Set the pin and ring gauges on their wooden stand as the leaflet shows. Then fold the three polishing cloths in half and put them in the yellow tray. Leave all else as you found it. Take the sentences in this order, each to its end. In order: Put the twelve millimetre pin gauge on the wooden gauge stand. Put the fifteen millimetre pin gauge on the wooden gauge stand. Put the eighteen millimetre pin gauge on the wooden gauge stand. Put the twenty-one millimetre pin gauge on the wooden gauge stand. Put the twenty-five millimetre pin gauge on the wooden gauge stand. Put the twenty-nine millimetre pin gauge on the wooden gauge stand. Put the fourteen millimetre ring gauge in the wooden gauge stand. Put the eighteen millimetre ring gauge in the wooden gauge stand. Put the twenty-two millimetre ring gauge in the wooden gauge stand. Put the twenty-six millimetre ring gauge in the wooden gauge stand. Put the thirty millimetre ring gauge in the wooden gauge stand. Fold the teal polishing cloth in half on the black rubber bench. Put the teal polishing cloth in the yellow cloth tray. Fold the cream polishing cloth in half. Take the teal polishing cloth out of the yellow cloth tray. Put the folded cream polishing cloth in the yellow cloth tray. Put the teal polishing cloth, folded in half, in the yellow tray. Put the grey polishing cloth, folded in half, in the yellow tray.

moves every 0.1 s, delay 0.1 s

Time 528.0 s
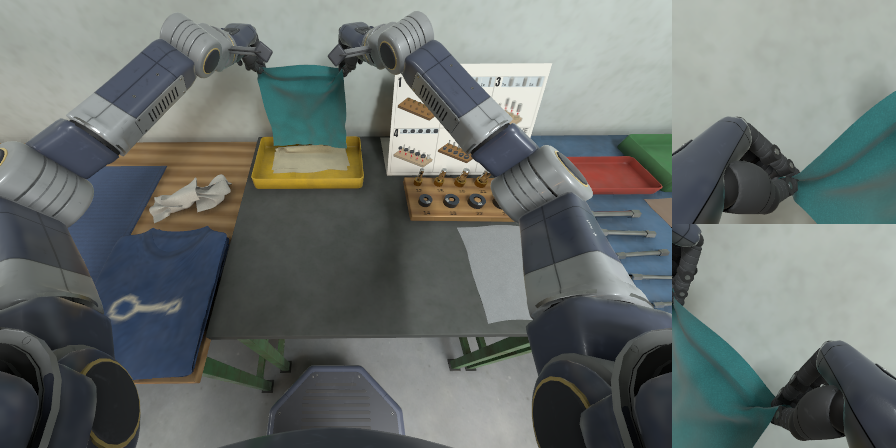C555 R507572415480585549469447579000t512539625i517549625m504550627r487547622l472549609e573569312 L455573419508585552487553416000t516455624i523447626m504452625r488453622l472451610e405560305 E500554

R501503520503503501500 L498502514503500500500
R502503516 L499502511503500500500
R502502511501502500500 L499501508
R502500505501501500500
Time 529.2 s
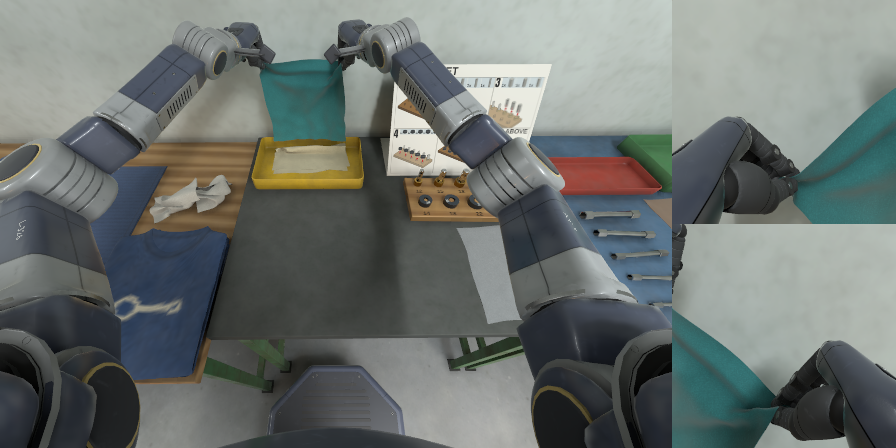C555 R506574426481582554473443578000t513539625i517549625m504550627r487547622l472549609e565567314 L455574427509582556487557419000t516455624i523447626m504452625r488453622l472451610e410561308 E500554

hold
hold
hold
hold
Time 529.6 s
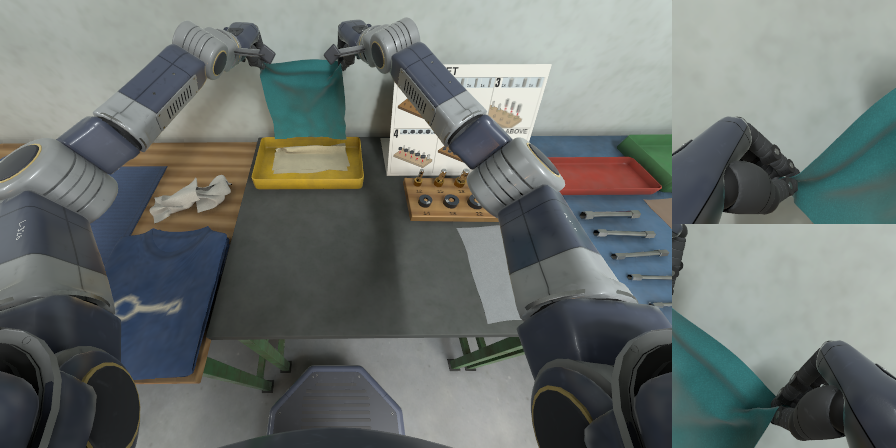C555 R506574426481582554473443578000t513539625i517549625m504550627r487547622l472549609e565567314 L455574427509582556487557419000t516455624i523447626m504452625r488453622l472451610e410561308 E500554

hold
hold
hold
hold
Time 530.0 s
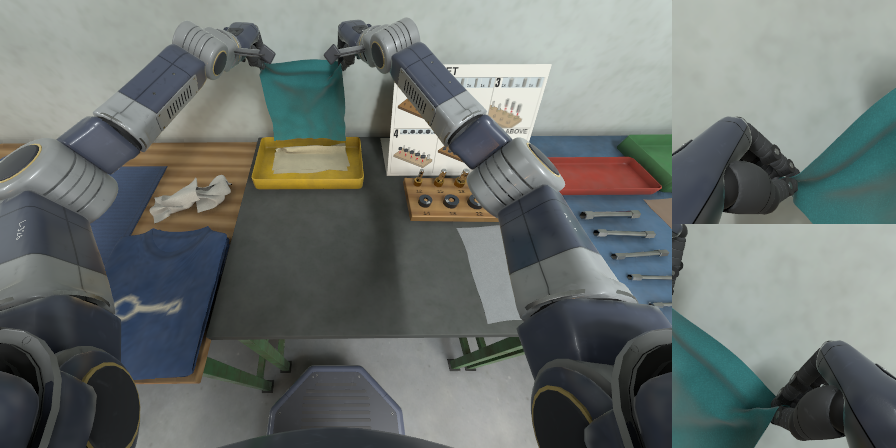C555 R506574426481582554473443578000t513539625i517549625m504550627r487547622l472549609e565567314 L455574427509582556487557419000t516455624i523447626m504452625r488453622l472451610e410561308 E500554

hold
hold
hold
hold
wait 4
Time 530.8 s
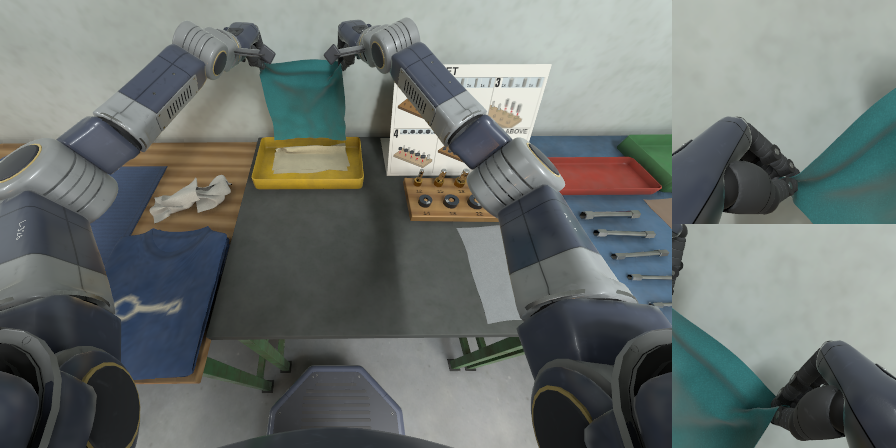C555 R506574426481582554473443578000t513539625i517549625m504550627r487547622l472549609e565567314 L455574427509582556487557419000t516455624i523447626m504452625r488453622l472451610e410561308 E500554

hold
hold
hold
hold
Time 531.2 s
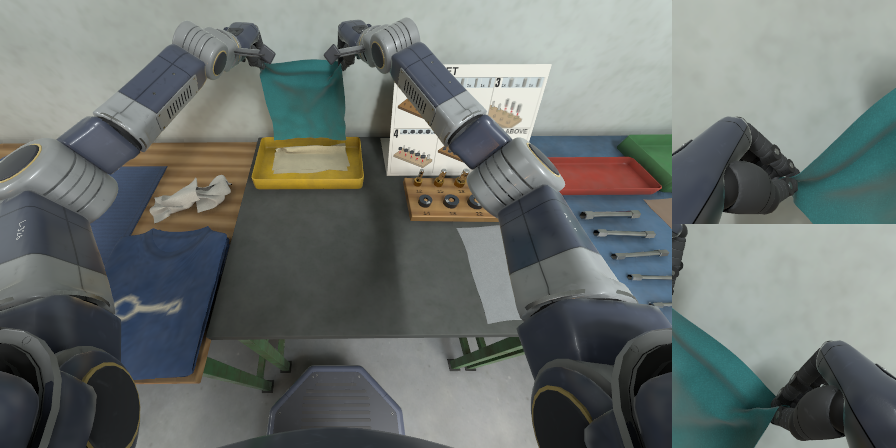C555 R506574426481582554473443578000t513539625i517549625m504550627r487547622l472549609e565567314 L455574427509582556487557419000t516455624i523447626m504452625r488453622l472451610e410561308 E500554

hold
hold
hold
hold
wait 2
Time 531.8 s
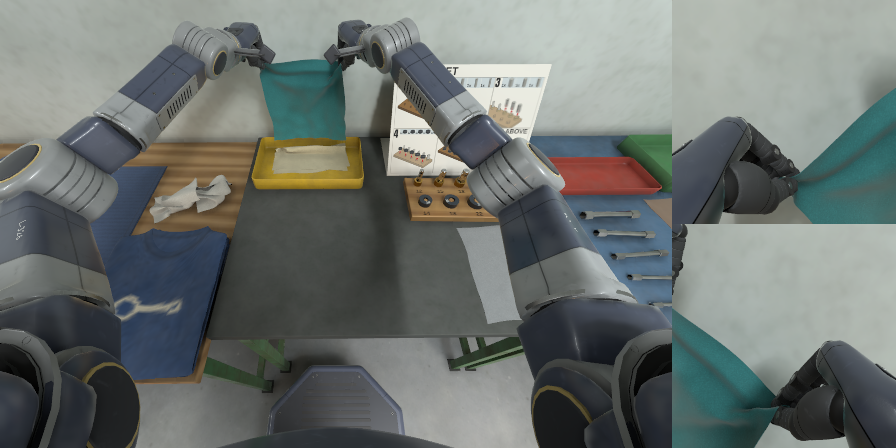C555 R506574426481582554473443578000t512539625i517549625m504550627r487547622l472549609e565567314 L455574427509582556487557419000t516455624i523447626m504452625r488453622l472451610e410561308 E500554

hold
hold
hold
hold
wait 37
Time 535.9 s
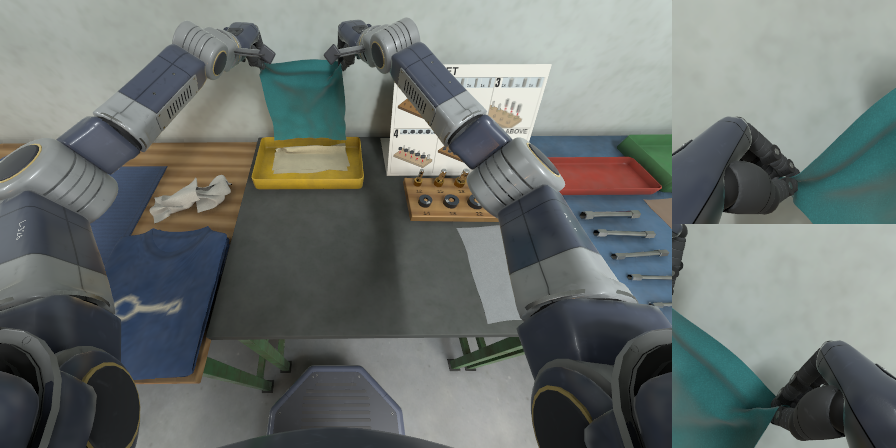C555 R506574426481582554473443578000t512539625i517549625m504550627r487547622l472549609e565567314 L455574427509582556487557419000t516455624i523447626m504452625r488453622l472451610e410561308 E500554

hold
hold
hold
hold
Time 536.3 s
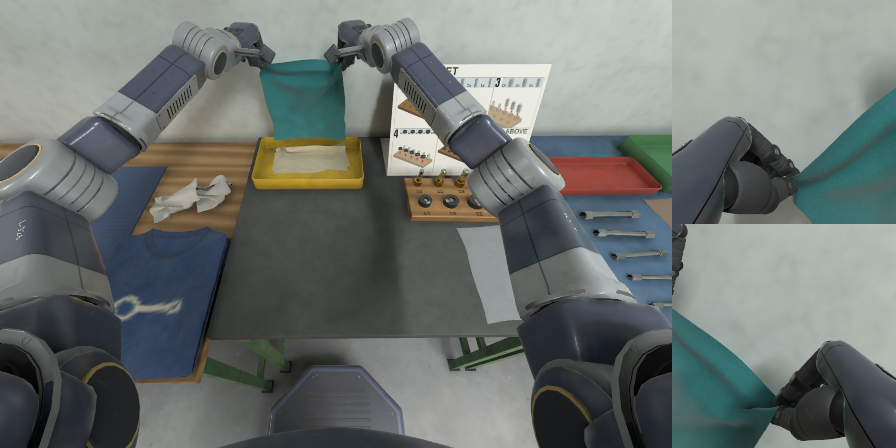C555 R506574426481582554473443578000t512539625i517549625m504550627r487547622l472549609e565567314 L455574427509582556487557419000t516455624i523447626m504452625r488453622l472451610e410561308 E500554

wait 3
R502503497 L499502497499500500500
R502506496499500499500 L499505495
R501510494498500499500 L499508493499500500500
R501511492498500499500 L499511492498500500500
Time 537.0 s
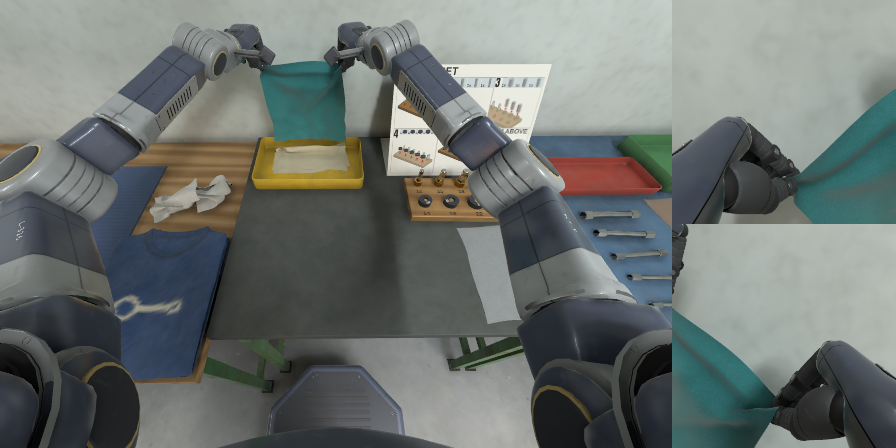C555 R506575426482583553473444578000t512539625i517549625m504550627r487547622l472549609e565568314 L455575426509583556487556418000t516455624i523447626m504452625r488453622l472451610e409562308 E500554

R502512491498500499500 L500512491497500501500
R502513490497501499500 L500512489497500501500
R502513488496501499500 L500511488497500500500
R501511487496500499500e506503499 L500510487496500500500e496501496
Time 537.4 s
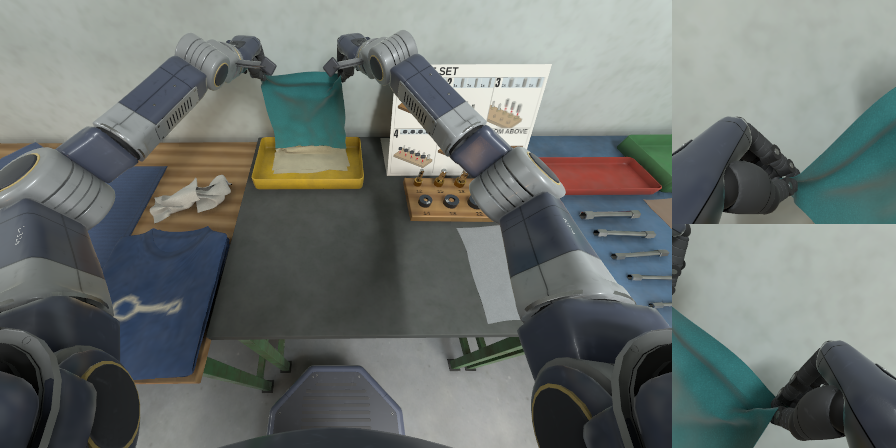C555 R506580422483585550473447580000t512539625i517549625m504550627r487547622l472549609e567571313 L455581423508585553486553417000t516455624i523447626m504452625r488453622l472451610e407564307 E500554

R501510487496500498500 L500509486496500501500e495499497
R501509486496500498500 L500509486496500501500
R501510486496500499500 L500510487496500501500
R501511487496500499500 L500510487496499500500
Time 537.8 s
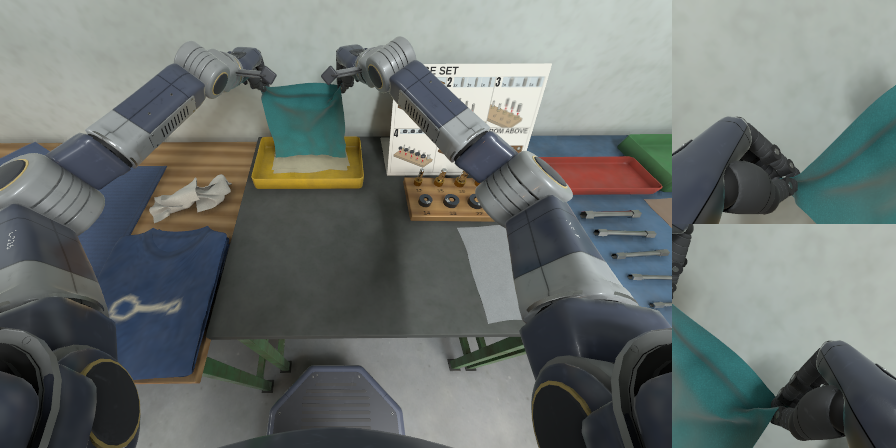C555 R506584417484588546472452583000t512539625i517549625m504550627r487547622l472549609e570572313 L455585418508587548486549414000t516455624i523447626m504452625r488453622l472451610e404564305 E500554

R501511487497500498500 L500510487496499500500
R501510487497500498500 L500510487496500501500
R501510488496500499500 L500510487496500501500
R502510488496500499500 L500510487497500501500
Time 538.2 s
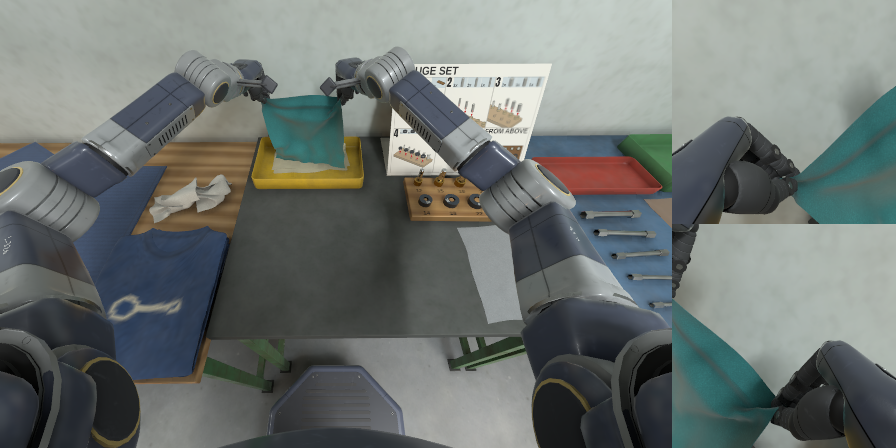C555 R506590412486590541471456585000t512539625i517549625m504550627r487547622l472549609e572575311 L455590413507590543486543411000t516455624i523447626m504452625r488453622l472451610e402566303 E500554

R501511488497500499500 L500511488497500500500
R501511488497500498500 L500511488496500500500
R501511488496500498500 L500511488496500501500t501481492e497498498
R501511488496500499500 L500511488496500501500e497498498
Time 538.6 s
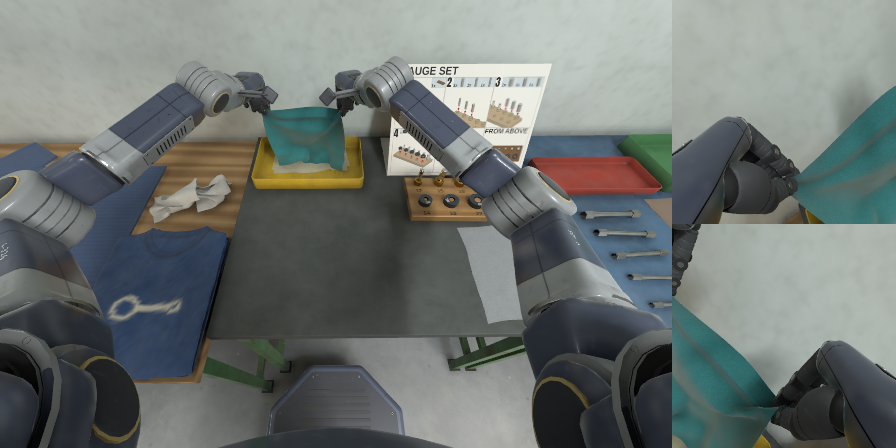C555 R506595407487592536470461587000t512539625i517550625m504550627r487547622l472549609e574577310 L455595408506592538486539409000t516455624i523447626m504452625r488453622l472451610e400568301 E500554

R501511488497500499500 L500510488496500501500
R501511488497500499500e503502498 L500511488497500501500
R501510488497500499500 L500511488497500500500
R501510488497500499500 L500511488496500500500
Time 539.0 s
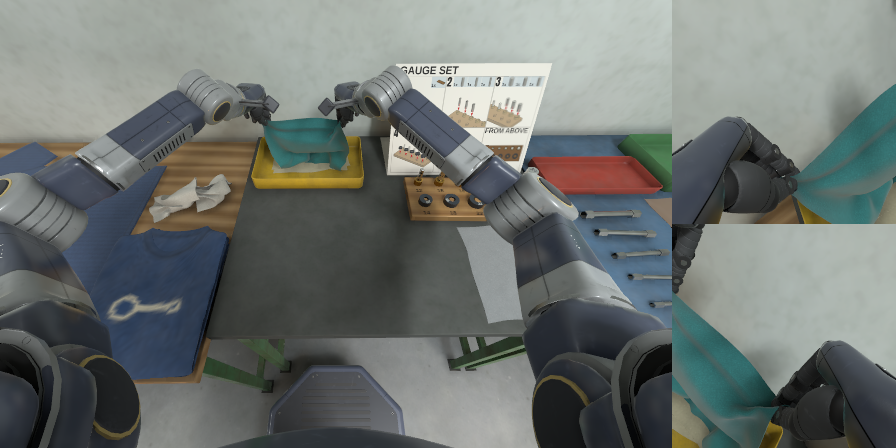C555 R506600402489594532469466589000t512539625i517550625m504550627r487547622l472549609e575579309 L455600403505594533485534407000t516454624i523447627m504452625r488453622l472451610e398568300 E500554

R501511488497500498500 L500511488496500501500
R501511488496500498500 L500511488497500501500
R501511489 L500510489497500501500
R501509490497500499500 L500509490497500501500
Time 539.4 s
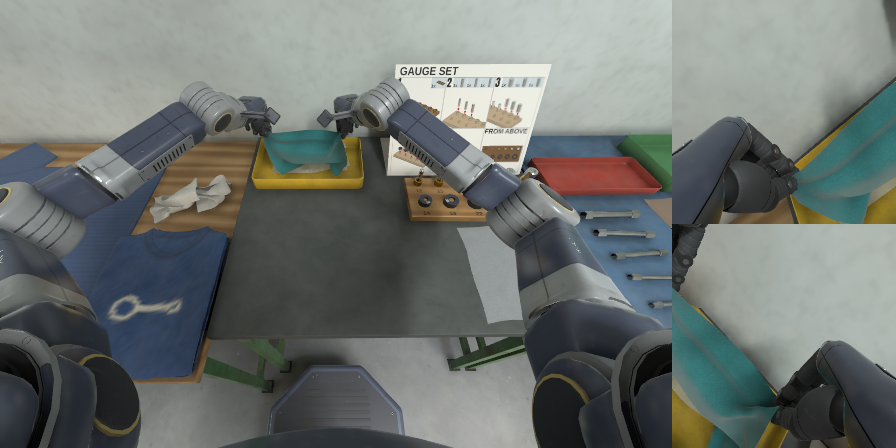C555 R505605397491596527469472591000t512539625i517550625m504550628r487547622l472549609e576581308 L455605398504596529485529405000t516454624i523446627m504452625r488453622l472451610e397570298 E500554

R501507492 L500507491498500500500
R501505494 L500505493498500500500
R501503496499501500500
hold
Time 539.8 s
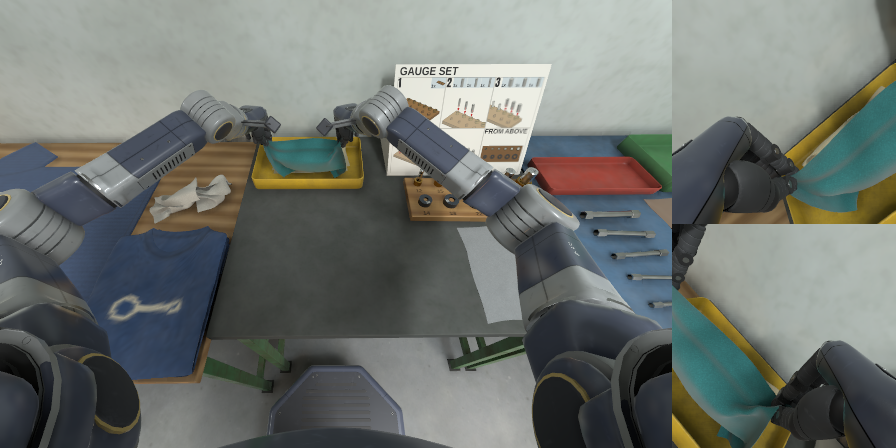C555 R505609394491597524468474591000t512540625i517550625m504550628r487547622l472549609e577583307 L455609394504597525485525404000t516454624i523446627m504452625r488453622l472451610e396572297 E500554

hold
hold
hold
hold
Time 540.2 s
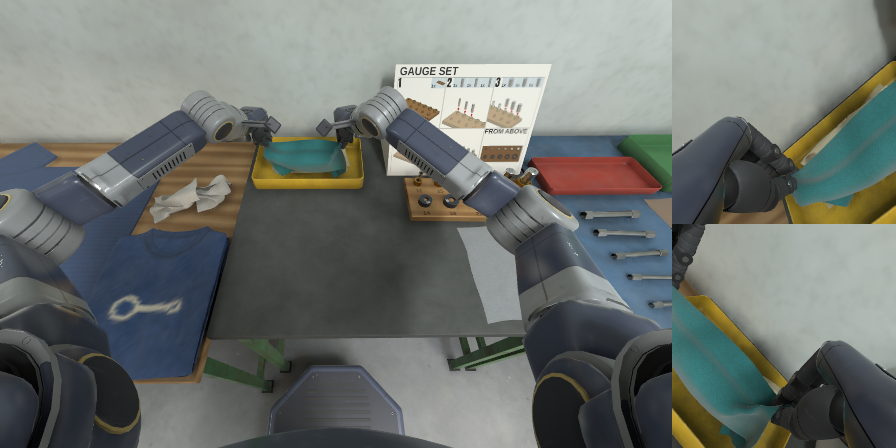C555 R505609393491597524469475592000t512539625i517550625m504550628r487547622l472549609e577583307 L455609394504597525485525404000t516453624i523446627m504452625r488453622l472451610e396571297 E500554

hold
hold
hold
hold
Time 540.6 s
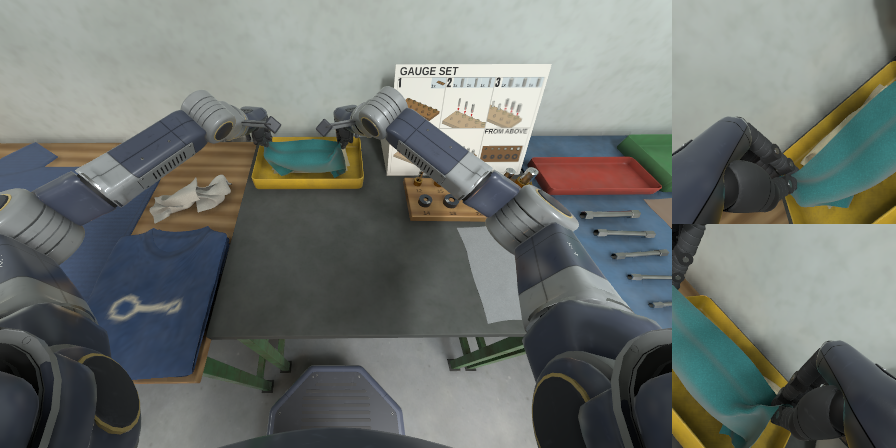C555 R505609394491597523469475592000t512539625i517550625m504550628r487547622l472549609e577583307 L455609394504597525485525404000t516453624i523446627m504452625r488453622l472451610e396571297 E500554

hold
hold
hold
hold
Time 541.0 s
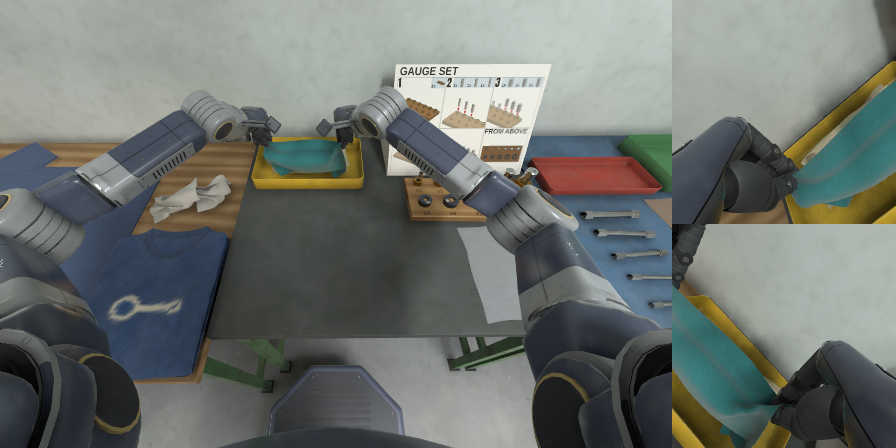C555 R505609394492597523469475592000t512539625i517549625m504550628r487547622l472549609e577583307 L455609394504597525485525404000t516453624i523446627m504452625r488453622l472451610e396571297 E500554

hold
hold
hold
hold
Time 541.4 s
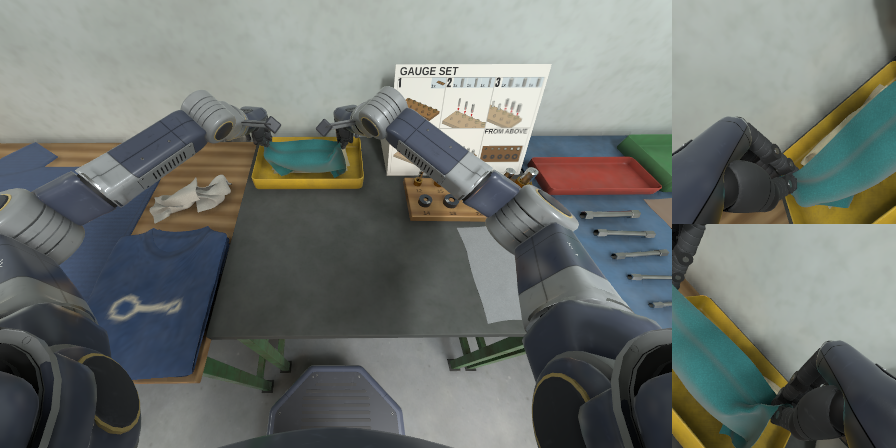C555 R505609394492597523469475592000t513539625i517549625m504550628r487547622l472549609e577583307 L455609394504597525485525404000t516453624i523446627m504452625r488453622l472451610e396571297 E500554

hold
hold
hold
hold
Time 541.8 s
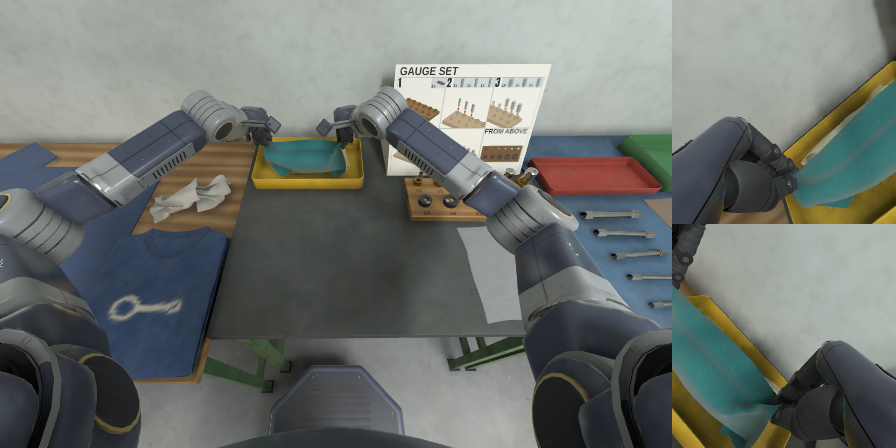C555 R505609394492597523469475592000t513539625i517549625m504550627r487547622l472549609e577583307 L455609394504597525485525404000t516453624i523446627m504452625r488453622l472451610e396571297 E500554

hold
hold
hold
hold
